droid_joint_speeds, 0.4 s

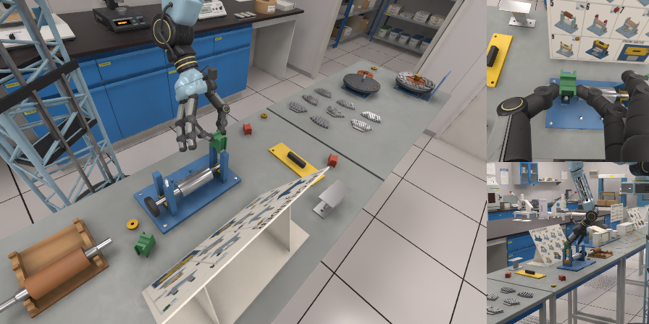R joints -17 70 -6 133 33 -55 112, 547 -47 194, 53 -39 -75, -56 -83 5, 22, tips 0 -24 175, 30 95 176, 0 21 178, -30 95 176. Torso joints 916. Camera 700 -562 626, -8 70 -71, 97 20 9

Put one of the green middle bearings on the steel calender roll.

[0.01, 0.03, 0.00, -0.02, 0.00, -0.01, 0.00, 0.96, 0.000, 0.000, 0.000, 0.000, 0.000, 0.000, 0.000, 0.000, 0.000, 0.000, 0.000, 0.000, 0.000]
